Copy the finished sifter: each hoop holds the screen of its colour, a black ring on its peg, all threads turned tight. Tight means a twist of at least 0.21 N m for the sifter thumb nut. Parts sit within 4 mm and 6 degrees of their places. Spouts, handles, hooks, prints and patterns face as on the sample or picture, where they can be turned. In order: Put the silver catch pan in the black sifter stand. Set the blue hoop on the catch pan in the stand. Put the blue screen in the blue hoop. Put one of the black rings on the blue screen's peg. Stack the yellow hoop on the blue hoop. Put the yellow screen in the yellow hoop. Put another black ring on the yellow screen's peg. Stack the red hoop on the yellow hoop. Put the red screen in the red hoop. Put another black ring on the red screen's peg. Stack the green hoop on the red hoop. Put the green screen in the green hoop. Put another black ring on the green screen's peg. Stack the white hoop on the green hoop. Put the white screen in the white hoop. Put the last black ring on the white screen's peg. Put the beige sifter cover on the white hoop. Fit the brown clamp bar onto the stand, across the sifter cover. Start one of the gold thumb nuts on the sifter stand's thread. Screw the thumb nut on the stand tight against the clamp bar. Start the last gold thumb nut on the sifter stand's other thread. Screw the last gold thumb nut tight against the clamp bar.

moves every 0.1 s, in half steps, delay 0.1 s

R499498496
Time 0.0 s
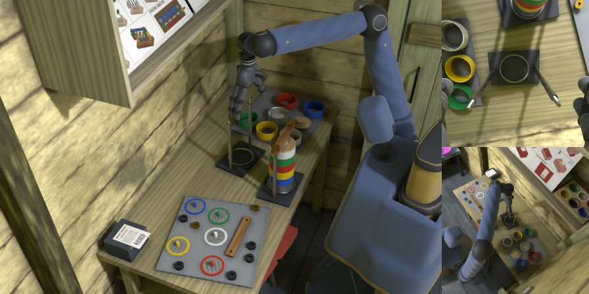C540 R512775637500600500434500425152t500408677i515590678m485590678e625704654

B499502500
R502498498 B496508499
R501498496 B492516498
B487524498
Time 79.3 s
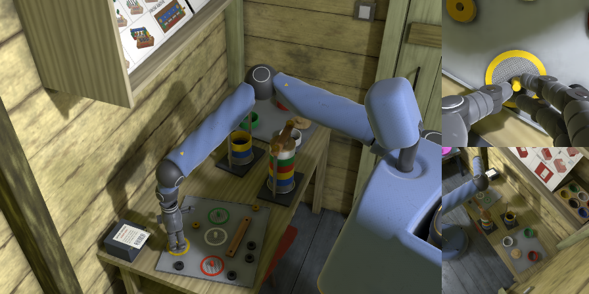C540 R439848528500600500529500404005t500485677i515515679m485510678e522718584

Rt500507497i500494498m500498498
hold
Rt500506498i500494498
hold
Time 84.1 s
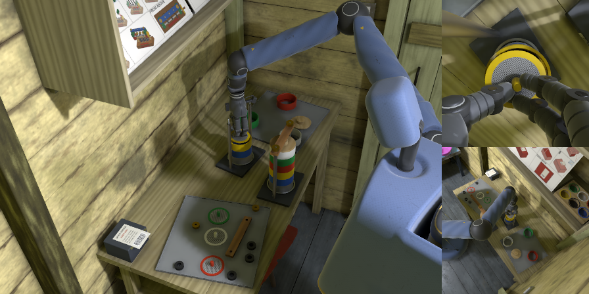C540 R501817645500600500529500404001t500487676i515514679m485507676e603692640

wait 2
R501500496
R501506496
R501512496
R501516496
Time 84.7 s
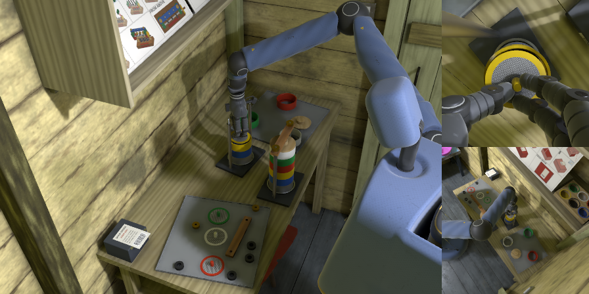C540 R501817645500600500529500404001t500487676i515514679m485507676e603693640

R501520496
R499520496
R499520496
R500518498e496530511
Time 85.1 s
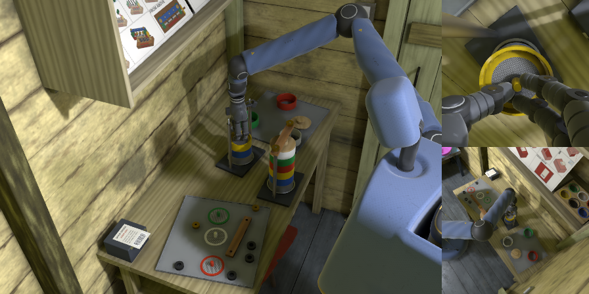C540 R501822645500600500529500404001t500487676i515514679m485507676e603696641

R500512498e501534514
R502510498e500530512
Re499520506
hold
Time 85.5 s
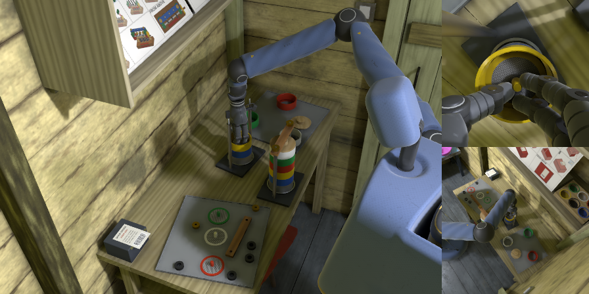C540 R501826645500600500529500404001t500487676i515514679m485507676e603701643

hold
hold
R500498498500498500500t500503499i500494497
Rt500501500i500498499
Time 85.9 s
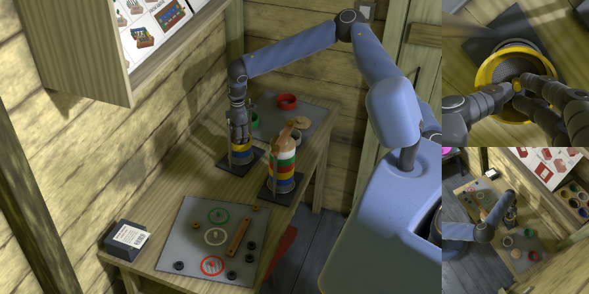C540 R501826645500600500529500404001t500487676i515514678m485507676e603701643

R501498496500498500500t500499500i500501500m500501500
R501496496t500498500i500502500m500503500
Rt500497500i500503500m500504500
R500494498
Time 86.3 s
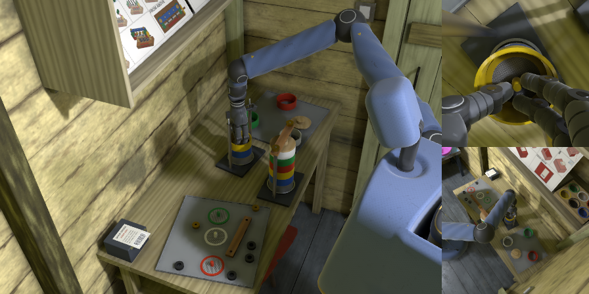C540 R501826645500600500531500405003t500486677i515516679m485508676e603701643

R500480498500502500500
R500460498i500499500m500503501
R499434496t500499500m500504501
R501412496t500496500i500502500m500507502
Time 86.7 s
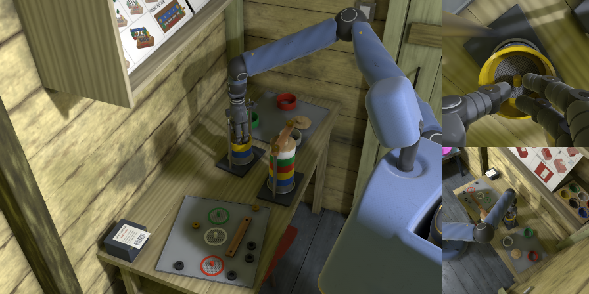C540 R501822645500600500530500405008t500483677i515518678m485511676e604699643

R499398496t500488500i500511500m500515501e506448480
R500390498t500488500m500514501e503444477
R500388498e503448477
R501392496e503446473
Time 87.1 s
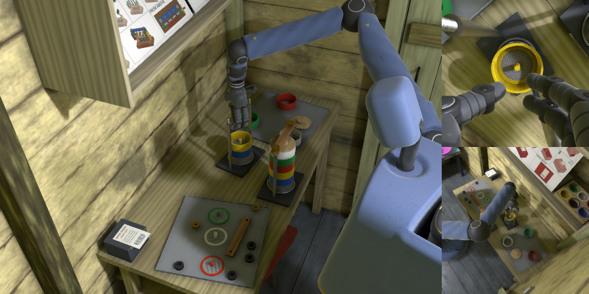C540 R501801645499600500530500405027t500474677i515525678m485524678e607688639

R500400478e500428459
R501412453500502498500e498432460
R503436424500508498500e501458473
R504462401500514500500e501464475
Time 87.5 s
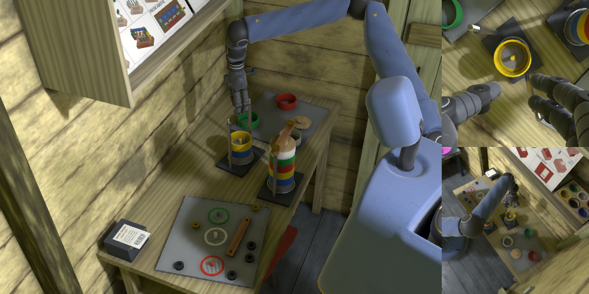C540 R501779640500600500529500404035t500470677i515528678m485528678e609673631

R505482393500518500500e496464472
R504492389500518498500e492478481
R503502387498518498500e487496495
R505508387498520500500e486506501
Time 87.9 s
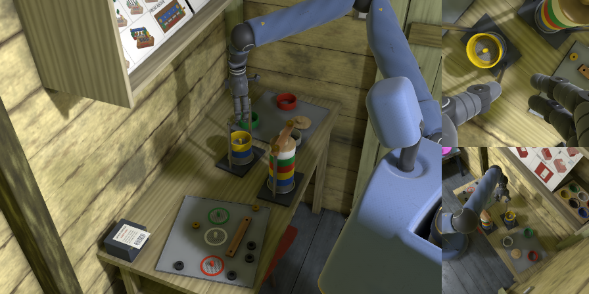C540 R502774617500600501517501402035t500470677i515528678m485528678e609665625

R506514389498522500500e480510502
R504522391498522500500e474514501
R504530391498522500500e465518501
R505536393498522498500e459522500
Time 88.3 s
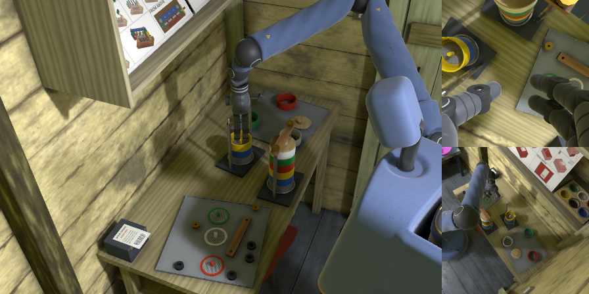C540 R503778594500600501501501400035t500470677i515528678m485528678e604665624

R504542397496522499500e455526501
R504550401496522501500e451530500
R505556405498524500500
R504560407498524500500
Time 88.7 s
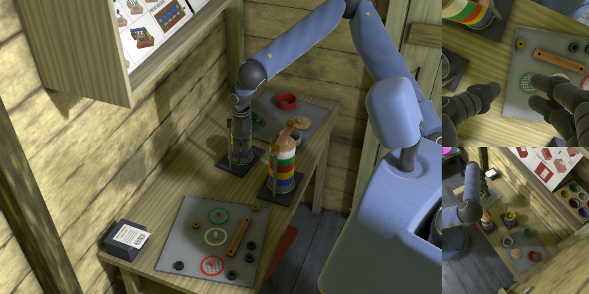C540 R504788571500600501484501401035t500470677i515528678m485528678e594669623

R504566409498522500500
R504564411498522500500e432540489
R504564409498522500500e429538484
R506564409498522500500e427544480
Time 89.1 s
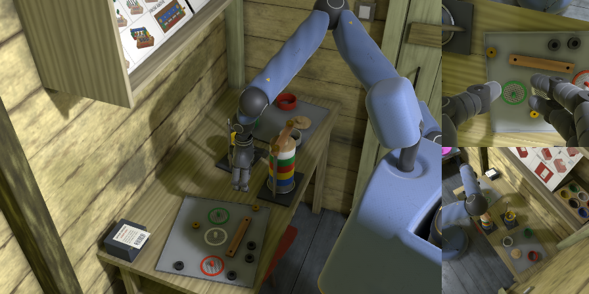C540 R504802552500600501466501406035t500470677i515528678m485528678e578677620

R506564411498522500500e426548476
R504564411498520500500e425550472
R504566411498520500500e421554465
R504566411500520500500
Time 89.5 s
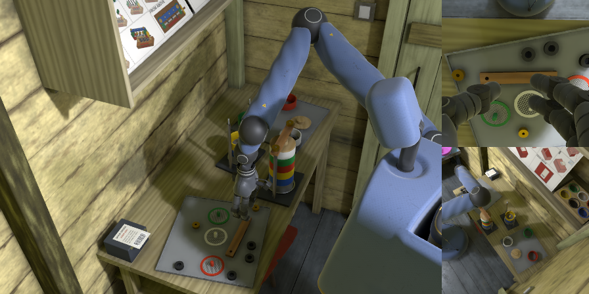C540 R505817533500600500451500413035t500470677i515528678m485528678e560686613

R504566420500516500500
R504566430498514500500
R504562450498512502500e452552475
R504552469500510502500
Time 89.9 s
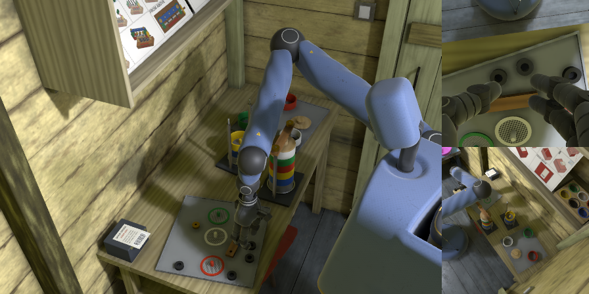C540 R506833515501600500440501420035t500470677i515528678m485528678e543699603

R502538481
R500526492
R500510498498500500500
hold
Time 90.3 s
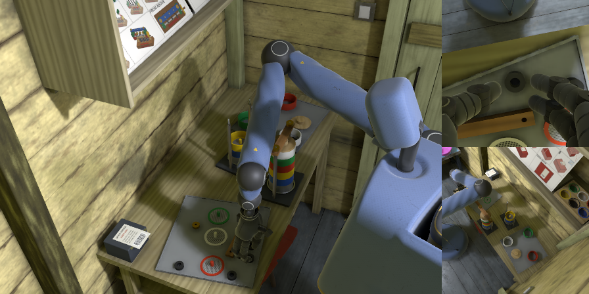C540 R506842511500600501436501423035t500470677i515528678m485528678e537706600

R502498498
hold
hold
hold
R500504500
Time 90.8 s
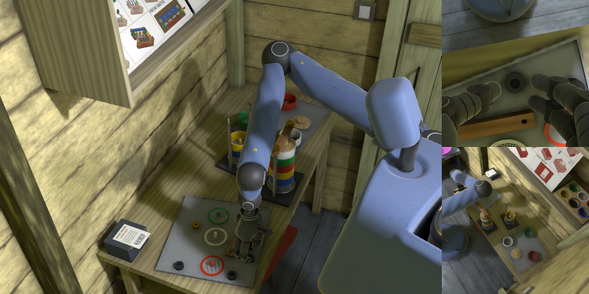C540 R506843511500600500436500423035t500470677i515528678m485528678e537706601

R500510502
R500516502
R500520500
R500520498
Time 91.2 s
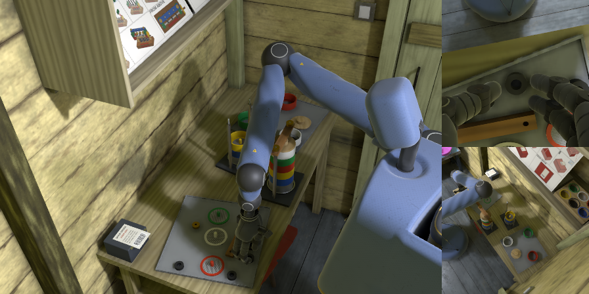C540 R506845512500600500436500423035t500470677i515528678m485528678e537708601

R500518498
R502516498
R502512498t500505500i500495500m500495500
R500506498t500506500i500494500
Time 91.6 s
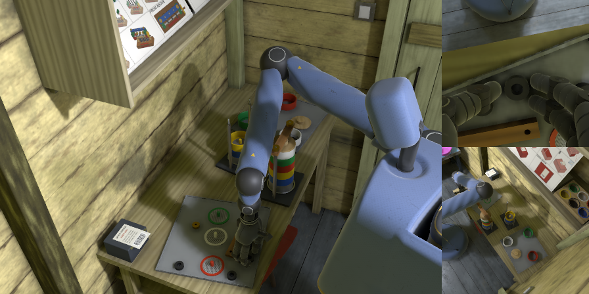C540 R506849512500600500436500423035t500470677i515528678m485528678e535712601

R500504498i500494500m500494500
Rt500506500i500494500m500494500
Rt500506500i500494500m500494500
Rt500502500i500494500m500494500
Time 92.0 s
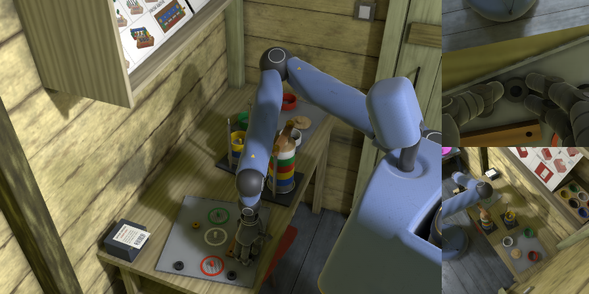C540 R507850512501600500436501423026t500474677i515522679m485522678e535712601

Rt500503499i500498499m500498499
Rt500506497i500497498m500497498
Rt500508497i500497498m500497498
hold
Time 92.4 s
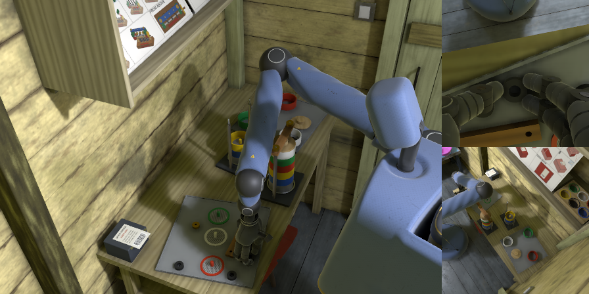C540 R507850512501600501436501423023t500473677i515519678m485520678e535712601

R499504496
R499502496
R499488496e506490501
R500468498
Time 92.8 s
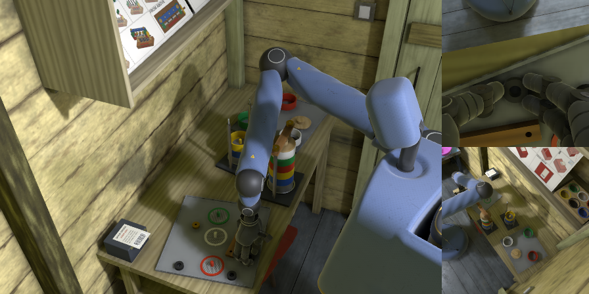C540 R506850512501600500436501423022t500475676i515519678m485520678e535712601

R499442506500498500500
R500424518500494500500
R499418537500488500500e555436532
R497416556500484500500e570434541
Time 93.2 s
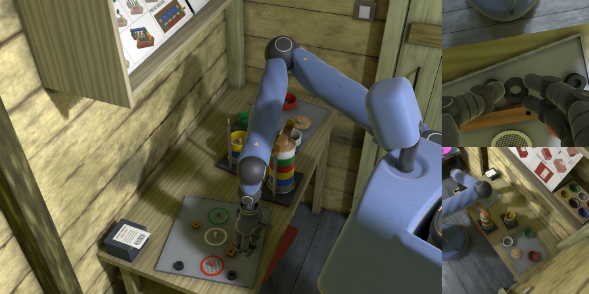C540 R506837515500600500439500421022t500475676i515519678m485520678e540703603

R496422568500484500500e577442546
R497428574500484500500
R497432576502482500500
R495432577502480500500
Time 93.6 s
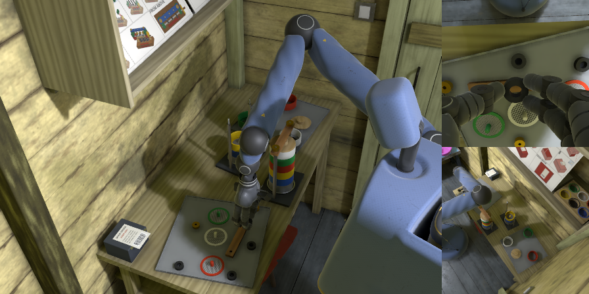C540 R506820531499600500450499414022t500475676i515519678m485520678e557689612

R495432577502480500500e578456531
R496432578502480500500e577458527
R495432577502480500500e572462524
R495432577502480500500e569464519
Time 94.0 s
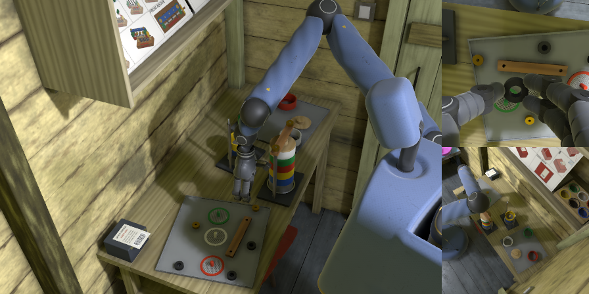C540 R505805549499600500464500407022t500475676i515519678m485520678e575680620

R498434578502478500500e568466515
R498434580502478498500e564470512
R496436580502478500500e559472508
R496442580502478500500e555476507
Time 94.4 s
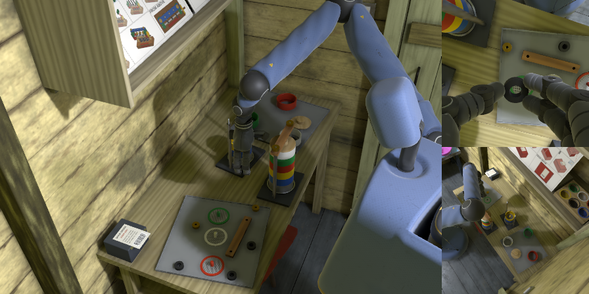C540 R505790567500600499480499402022t500475676i515519678m485520678e590672623

R496448589502480500500e550480506
R496454591502480500500
R496462593502478500500
R495468597502478500500
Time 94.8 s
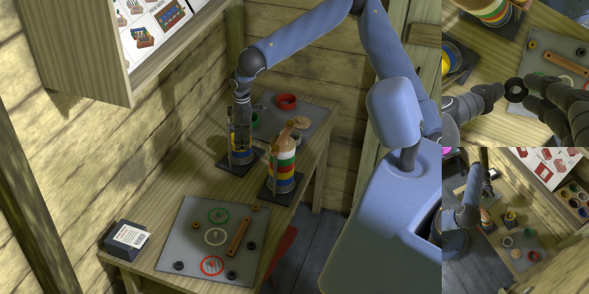C540 R504779587500600499497499400022t500475676i515519678m485520678e603667625

R495478597504480499500e525494503
R496484599504482501500t500506499i500496499m500495499e519494502
R496488599502482500500e515500505
R496494601502482500500
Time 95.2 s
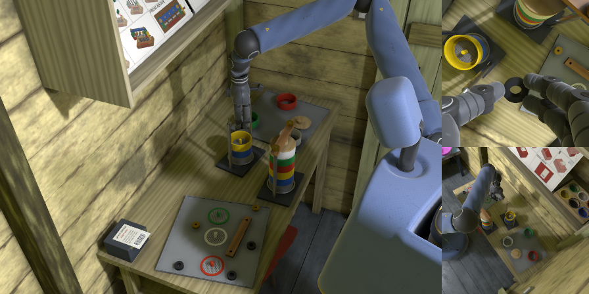C540 R503775610500600499512499401022t500475677i515519678m485521678e609665626

R496500601504482499500
R498506598504484499500
R497518595502486502500
R497534586502488502500e489524515
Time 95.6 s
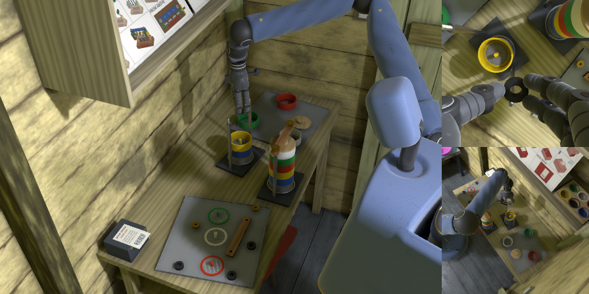C540 R503776633500600499525499403022t500475677i515519678m485520678e610667627

R498558562e483532518
R497580535504498499500e480546524
R498596513e481554528
R498600500502500502500e486562533
